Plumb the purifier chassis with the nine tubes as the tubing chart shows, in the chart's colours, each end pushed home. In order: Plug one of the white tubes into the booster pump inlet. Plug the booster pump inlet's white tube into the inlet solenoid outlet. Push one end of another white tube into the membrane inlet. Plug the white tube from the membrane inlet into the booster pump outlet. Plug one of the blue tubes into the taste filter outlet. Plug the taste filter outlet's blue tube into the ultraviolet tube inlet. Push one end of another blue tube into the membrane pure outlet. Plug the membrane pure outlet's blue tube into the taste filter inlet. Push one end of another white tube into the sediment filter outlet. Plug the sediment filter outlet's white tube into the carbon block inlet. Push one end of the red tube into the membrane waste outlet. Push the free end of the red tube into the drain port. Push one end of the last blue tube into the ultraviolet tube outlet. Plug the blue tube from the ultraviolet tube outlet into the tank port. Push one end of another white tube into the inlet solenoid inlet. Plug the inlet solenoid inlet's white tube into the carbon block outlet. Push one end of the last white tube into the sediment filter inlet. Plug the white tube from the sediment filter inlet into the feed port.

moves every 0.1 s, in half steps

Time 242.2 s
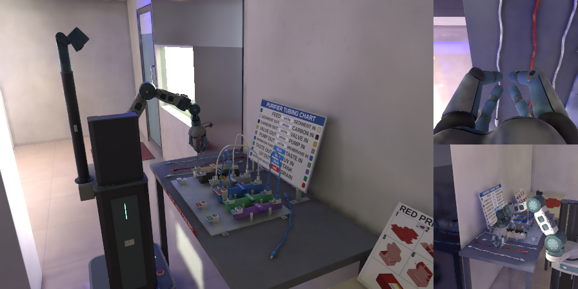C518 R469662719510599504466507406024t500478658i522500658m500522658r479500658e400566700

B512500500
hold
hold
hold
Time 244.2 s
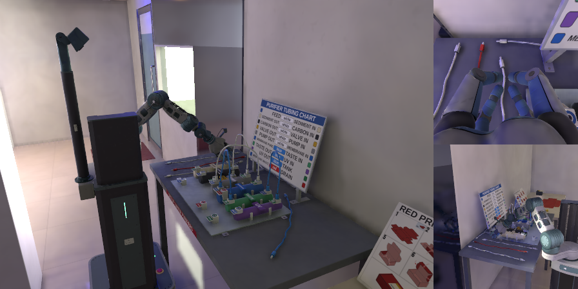C518 R516666694564571530484550415022t500479658i521500658m500521657r479500658e418576681

R502504501
hold
hold
R505502504
R512504507500498500500
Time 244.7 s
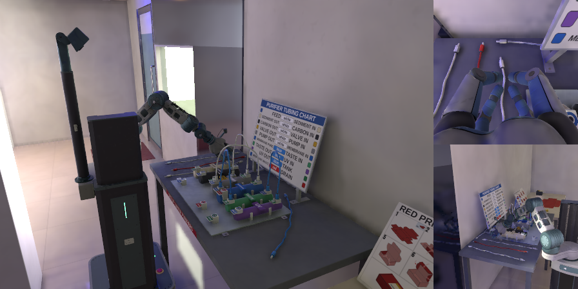C518 R517666694564571530484550415022t500479658i521500658m500521657r479500658e419577681

R523506513500492500500
R531510519500484500500
R536514523500478500500
R539518522500478500500
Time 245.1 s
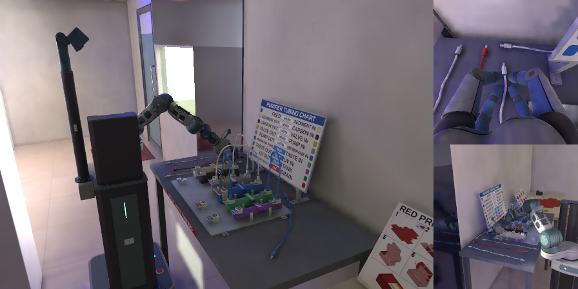C518 R523668698560571536493550414022t500479658i521500658m500521657r479500658e426582679

R537520521501484498500
R529524518501492498500
R516524513
R509524506
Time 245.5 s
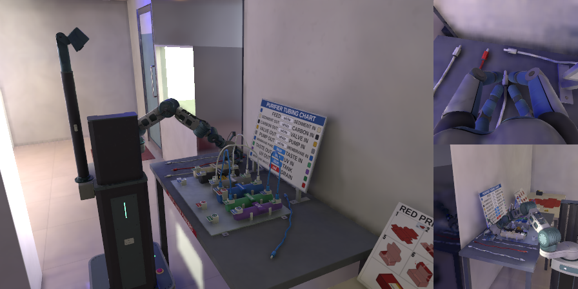C518 R529673702558571541500550413022t500479658i521500658m500521657r479500658e433588678

R504518501
R502512501
hold
hold
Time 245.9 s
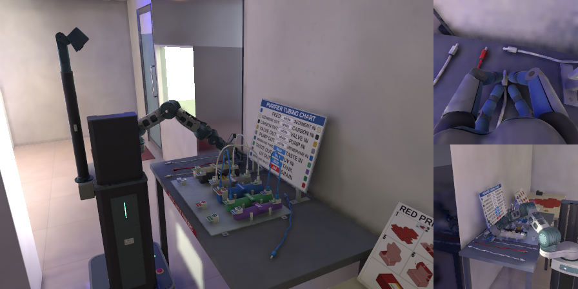C518 R530675702558571541500550413021t500479658i521500658m500520657r481500657e434589678

Rt500506500i495500500m500496501r504500501
R497506501
R499508502t500506500i495500500m500496501r504500501
R500508500t500506500i494500500m500495500r505500500
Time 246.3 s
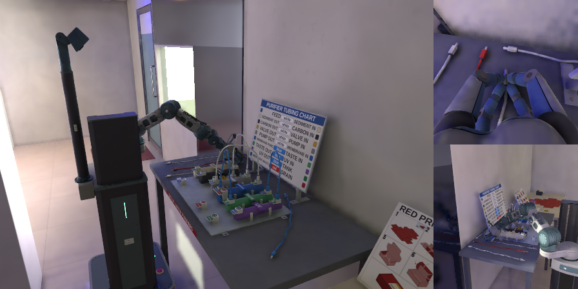C518 R529676702558570541500550413011t500485658i516500658m500515658r485500658e435589678

Rt500506500i495500500m500495500r505500500
R500508500t500506500i495500500m500494500r506500500
Rt500506499i494500499m500499499r501500499
Rt500507499i494500499m500500499
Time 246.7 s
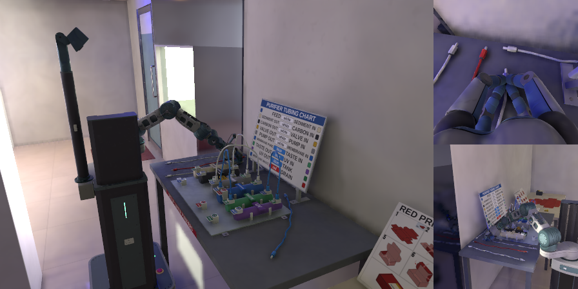C518 R529676702558570541500550413005t500490659i512500658m500514659r486500659e435590678

Rt500508499i493500499
Rt500506499i492500499
Rt500503498i491500498
Rt500504497
